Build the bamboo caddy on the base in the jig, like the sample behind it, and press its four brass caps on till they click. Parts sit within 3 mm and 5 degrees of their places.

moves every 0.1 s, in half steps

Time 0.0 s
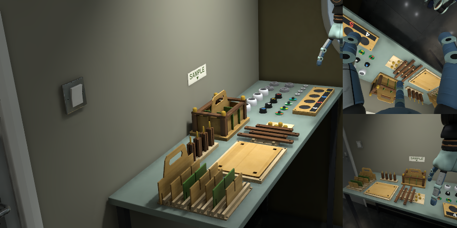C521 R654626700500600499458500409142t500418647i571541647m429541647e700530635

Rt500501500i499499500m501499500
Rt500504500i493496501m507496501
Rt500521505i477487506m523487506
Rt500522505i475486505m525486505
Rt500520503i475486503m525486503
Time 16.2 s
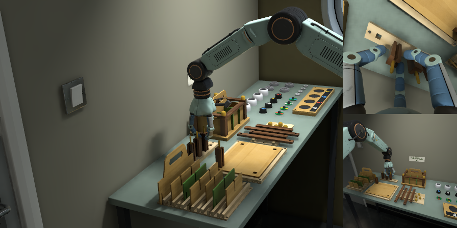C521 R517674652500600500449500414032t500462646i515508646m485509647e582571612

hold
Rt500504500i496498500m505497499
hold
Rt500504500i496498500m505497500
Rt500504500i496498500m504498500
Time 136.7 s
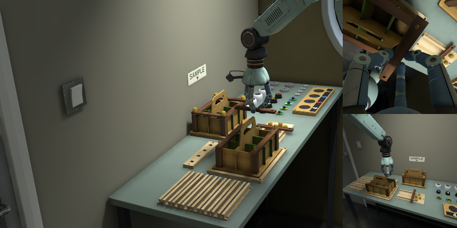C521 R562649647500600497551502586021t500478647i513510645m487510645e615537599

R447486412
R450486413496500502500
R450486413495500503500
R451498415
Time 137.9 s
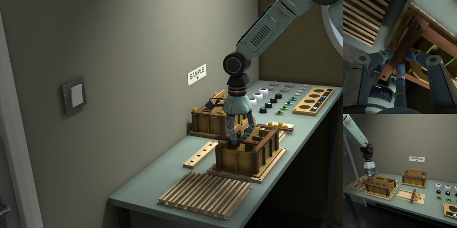C521 R542661611497600494551506586021t500478647i513510645m487510645e604540591

hold
hold
R501502502493500504500
R501504502483500511500
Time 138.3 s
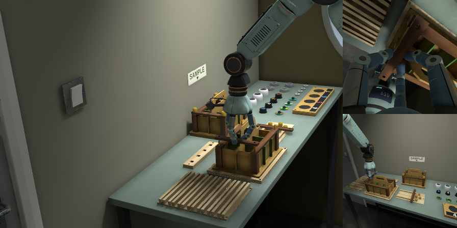C521 R542661611495599490551511585021t500478647i513510645m487510645e604540591

R502506504481498512500
R501508502
R500510500
R499512498
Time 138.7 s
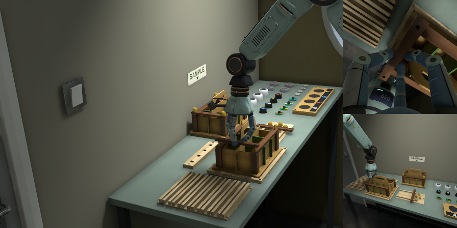C521 R542663611491598484550518585021t500478647i513510645m487510645e604541594

R500512500
R500512500
R500512500
R500510500
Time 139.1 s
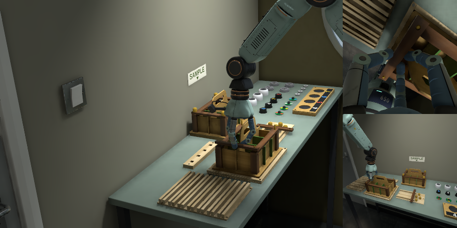C521 R542666611491598484550518585021t500478647i513510645m487510645e603542594

R500510500i498496499m502497499
R500510500
hold
R500502500
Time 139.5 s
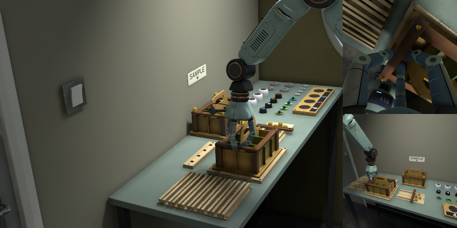C521 R542667611491598484550518585021t500478647i513510645m487510645e602543595

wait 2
R500500500t500503499i499498499m501498499
R500498500t500501500i500500501m500500501
Rt500498500i502501500m498501500
Rt500496500i504502500m496502500
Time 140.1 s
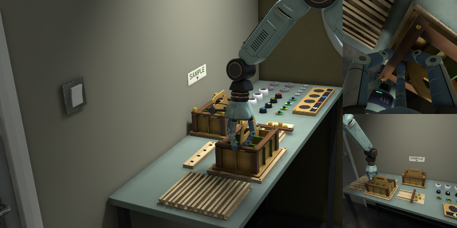C521 R542667611491598484550518585023t500477647i513511646m486511645e602543595

hold
hold
R500486500i504501501m496501501
R500468500i505501501m496501501
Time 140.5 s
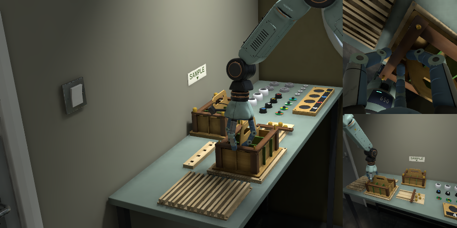C521 R542666611491598484550518585030t500473647i517512646m482512645e603542595

R501438502t500501499m496501501
R503414505501494502500
R514408524504472504500m498500501
R528422547507448505500i501500500
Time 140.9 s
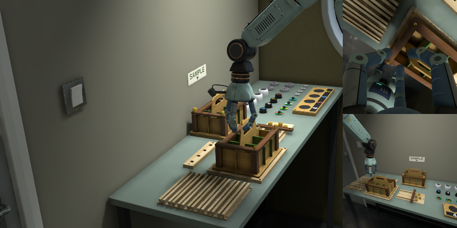C521 R543649614491598485541518589034t500474646i521513646m479513646e612536591

R537458566510428506500
R546496578513416507500i501500500
R547518581513412507500
R547524581511410508500
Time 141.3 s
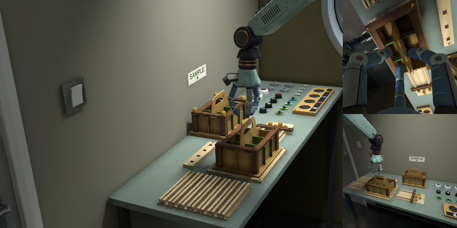C521 R553646630493599487482511598035t500474646i522513646m478513647e615535594

R546526580511412508500
R546524580512410505500
R546524580512410505500
R547526581512408505500
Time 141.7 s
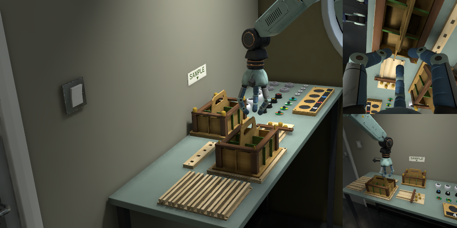C521 R563651647494599490425502566035t500474646i522513646m478513647e615538602

R547526581511408504500
R546524578510410502500
R546524580510410502500
R547524581510408502500
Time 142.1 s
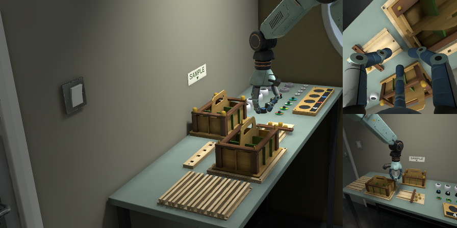C521 R573656665497600493400497503035t500474646i522513646m478513647e615543611

R546524580509408500500
R546526578509410500500
R546536578506410499500
R545550576506414499500
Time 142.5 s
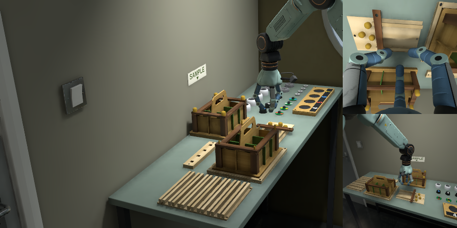C521 R583663683499600497421497439035t500474646i522513646m478513647e615549622

R535570561506432499500
R523580538504456498500
R511568517504478498500
R503542505
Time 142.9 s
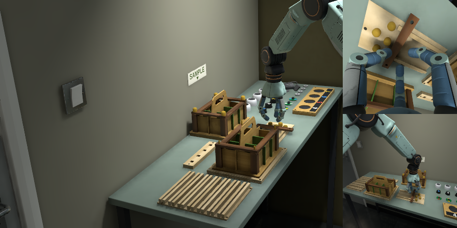C521 R588678693500600499448499415035t500474646i522513646m478513647e614559632

R500518500
R500504500500500500500
hold
hold
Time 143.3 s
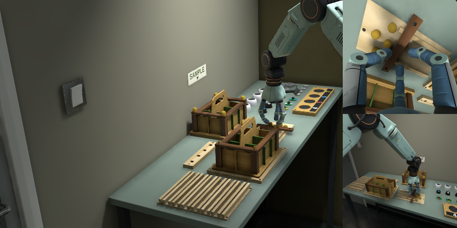C521 R588680693500600499448499414035t500474646i522513646m478513647e614560633

R499510498
R501520497
R500524500
R500524500
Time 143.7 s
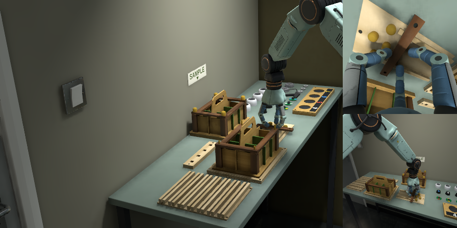C521 R588685693500600499448500414035t500474646i522513646m478513647e613562635

R500522500
R500518500t500499501
R499518498
hold
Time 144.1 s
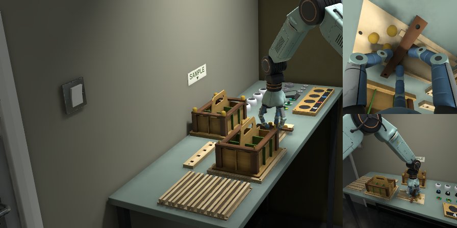C521 R589686693501600501448501414034t500477645i522513646m478513647e613562635

Rt500496503
hold
R498514496t500495503
R498504496t500495504
R499490498t500494504
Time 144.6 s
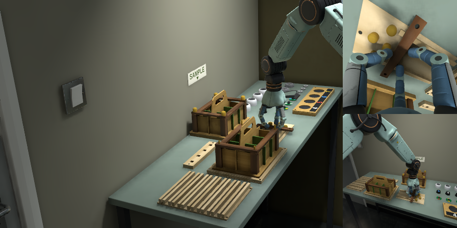C521 R589685693501600501448501414035t500475646i522513646m478513647e613562635

R500478500
R500472500t500499500
R499480498t500502498
R500492500t500503498
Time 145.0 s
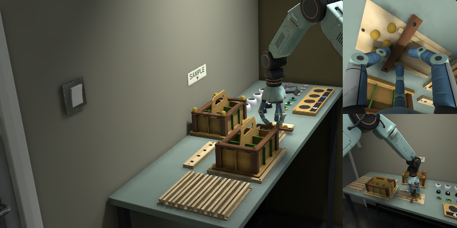C521 R588681692500600499448500414037t500472648i522513646m478513647e614560633

hold
hold
R500500500500508500500
R501500502500522500500
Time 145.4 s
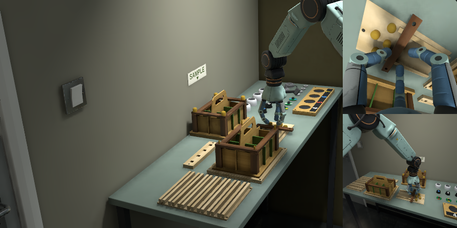C521 R589680692500600499446500416036t500474647i522513646m478513647e614560633

R503500505500544500500
R504502507500562500500
R504502507500576500500
R504500507500582500500
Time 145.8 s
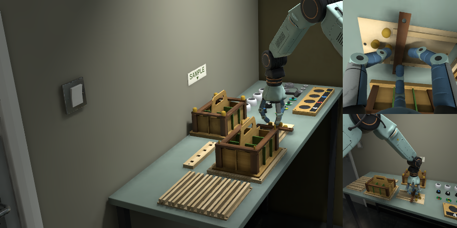C521 R589681694500600499416500446036t500474647i522513646m478513647e614560634

R502498508500580500500
R501500506500570500500
R503500505500552500500
R502500504500532500500
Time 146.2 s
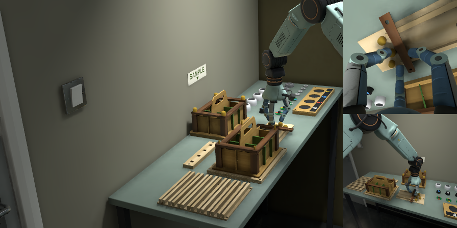C521 R590681695500600499400500495036t500474647i522513646m478513647e614561635

R501500502500514500500
hold
hold
R500510500500500500500
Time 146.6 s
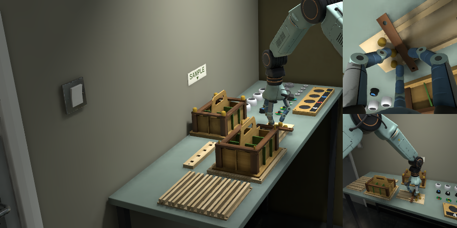C521 R590681696500600499400500502036t500474647i522513646m478513647e614561635

R500522500
R498526501
R500522500
R500520500
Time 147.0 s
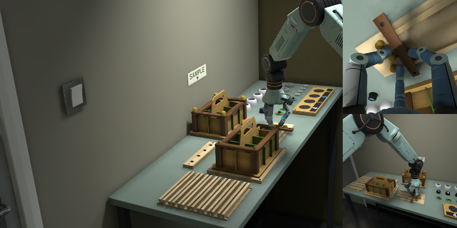C521 R590685696500600499400500502036t500474647i522513646m478513647e614564637

R500516500
R499510498
hold
R500500500
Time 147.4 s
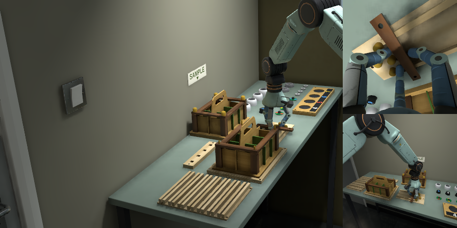C521 R590688695500600499400500502036t500474647i522513646m478513647e613565637

hold
Rt500506500i496498500m505497500
hold
Rt500506500i496498501m505497500
Rt500506500i501500500m505497500
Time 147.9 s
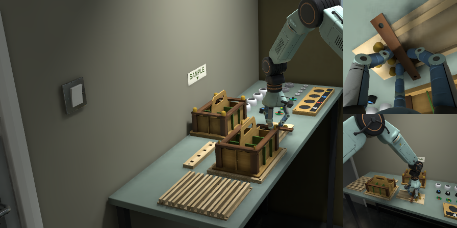C521 R590688696500600499400500502028t500479647i520512647m481510647e613565637

Rt500500499m505497500
Rt500499499i500500499m506497499
Rm506497499
Rm502500499
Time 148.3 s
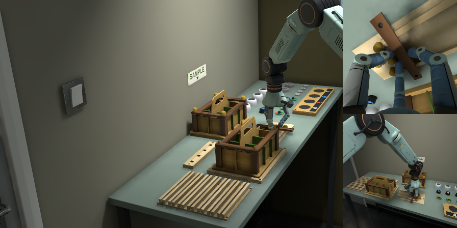C521 R590688696500600499400500502025t500480646i522513647m486507647e613565637

Rt500504499i495497498m505498497
Rt500506498i492495497m507497496
R500498500
R500486500
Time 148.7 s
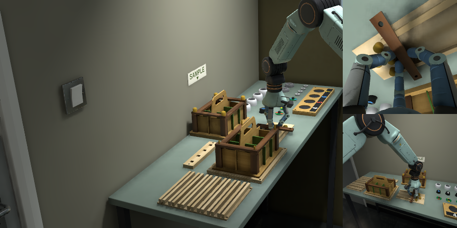C521 R590687696500600499400500502020t500483645i521511647m488505645e613565637

R500466500
R499436498500504500500
R496416493500514500500
R491424482500532500500
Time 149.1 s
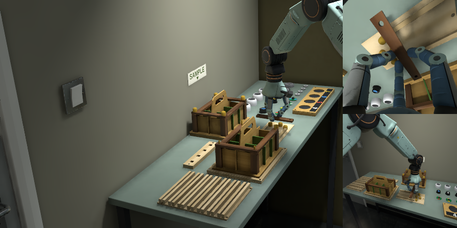C521 R589675695500600499400500507020t500483645i521511647m488505645e615558632

R485444474502550499500
R483464470502560499500
R482474469500566500500
R481480467500568500500
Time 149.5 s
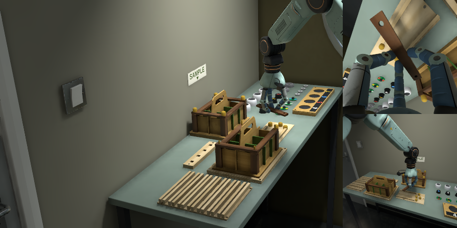C521 R586665689501600501412500548020t500483645i521511647m488504645e616551625

R481482467500568500500
R481482467503566501500
R483482466503566501500
R483480466501568502500
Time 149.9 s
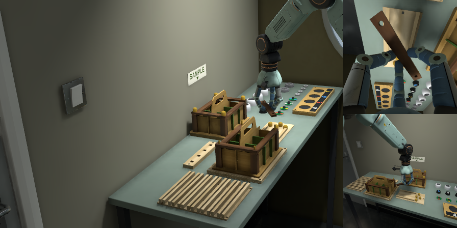C521 R582661681501600502447499585019t500484645i521511647m488504645e615547619

R481480467500568500500
R481480467500566500500
R481480467501566502500
R481480467503568501500
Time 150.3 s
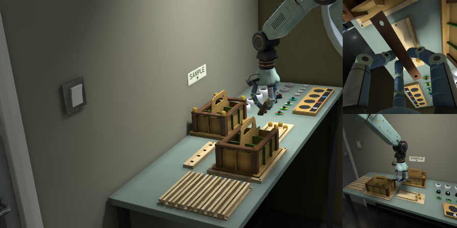C521 R578657674502600502495498600019t500484645i521511647m488504645e615543613

R483482466503568501500
R481480467501568502500
R481480467502566504500
R483480466504566503500
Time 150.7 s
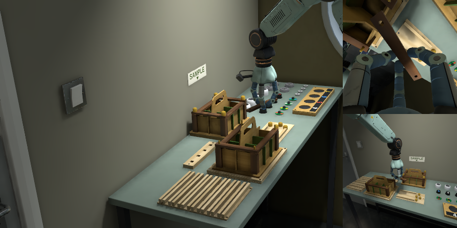C521 R574653667502600503544496590019t500484645i521511647m488504645e616540607

R483480466503566501500
R481482467501566502500
R481482467502568504500
R482480469504566503500
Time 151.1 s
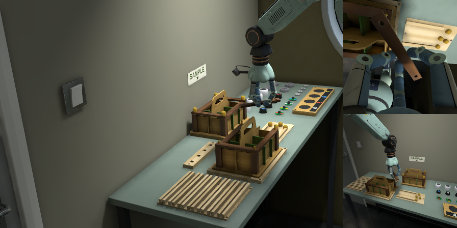C521 R570648659503600504582495556019t500484645i521511647m488504645e616537602

R481482467503566501500
R481488467502566504500
R485502470502562504500
R489534479501544502500
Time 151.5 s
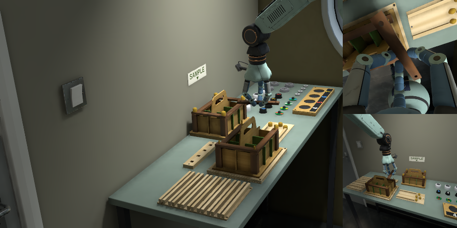C521 R567646652503600505599496511019t500484645i521511647m488504645e617536598

R492564488500526500500
R495564494500512500500
R499544498
R502520499501500502500
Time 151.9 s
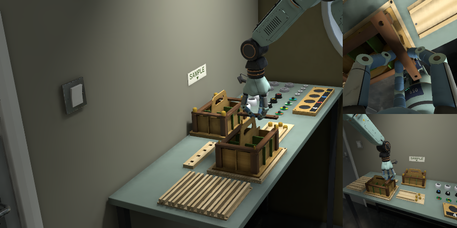C521 R566658650504600505600496499019t500484645i521511647m488504645e612540602

hold
R500500500
hold
R500502500502500499500
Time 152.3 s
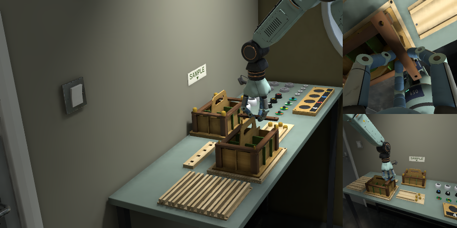C521 R566659650504600505600496499019t500484645i521511647m488504645e612540602

R502504499
R501508497504500500500
R501512497506500499500
R501512497506500499500
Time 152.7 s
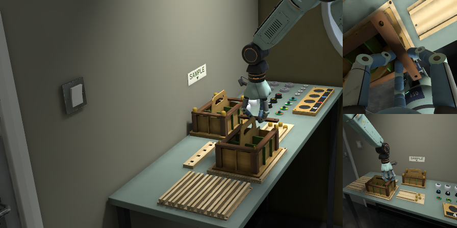C521 R566661650504600508600496499019t500484645i521511647m488504645e611540601

R501510497504500500500
R499510498
R500512500
R500512500
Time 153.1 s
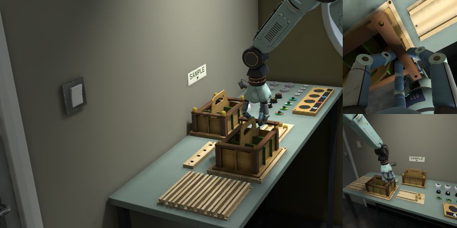C521 R566663650504599510600496499019t500484645i521511647m488504645e610540602

R500510500
R500510500
R500512500
R500512500
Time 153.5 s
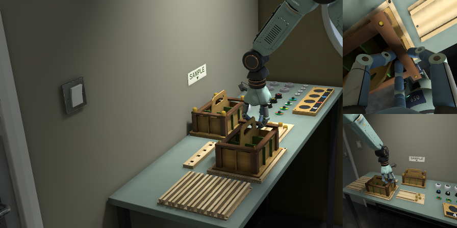C521 R566665649504599510600496499019t500484645i521511647m488504645e609541602

R500510500
R500510500
R500508500
hold
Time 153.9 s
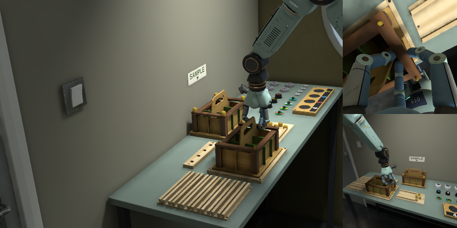C521 R566668649504599510600496499019t500484645i522511647m489504645e608542603

hold
Ri494497498m503500499
Rt500501500i498499500m501500500
Rt500499500i501501500m499501500
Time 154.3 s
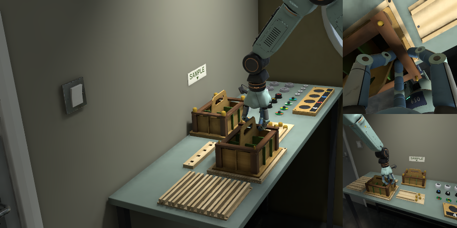C521 R566668649504599510600496499020t500484645i522512647m488504645e608542603

Rt500496500i503502500m497502500
Rt500494500i504502499m495503500
hold
Ri500501500m493505501
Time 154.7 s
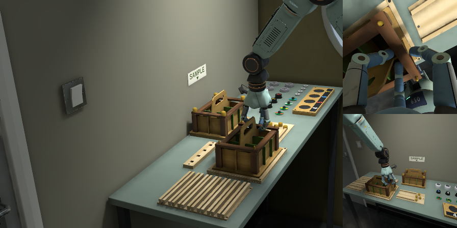C521 R566668649504599510600496499030t500478645i526514646m484507645e608542603

Rt500497501i497499500m494505501
Rt500497501m495505501
hold
hold
R500498500
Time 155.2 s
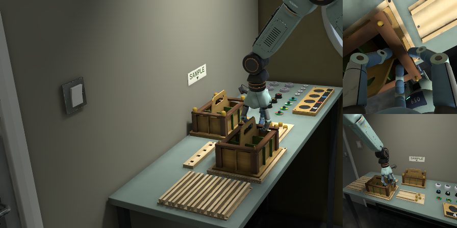C521 R566668649504599510600496499034t500475646i523513646m478512646e608542603

R500486500
R501472502
R506454508
R516448519500498500500t500499500
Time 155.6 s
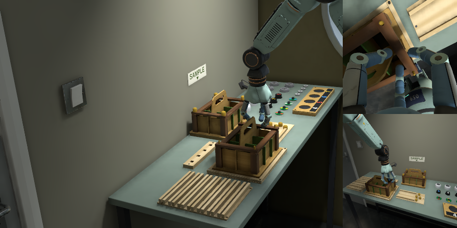C521 R567662650504599510600496499035t500475646i523513646m478512646e611540601

R533480544498492501500
R549520567494490501500
R556542577494488501500
R560546580496488500500
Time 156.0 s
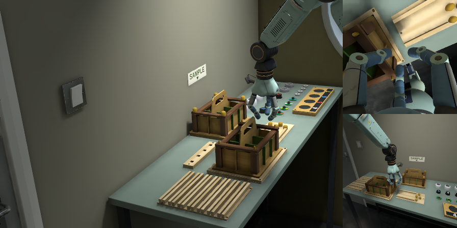C521 R576663663502600507600497506035t500474646i523513646m478512646e614541608

R561546577496488500500
R559546578496486500500
R561548581496486500500
R559546578496488502500
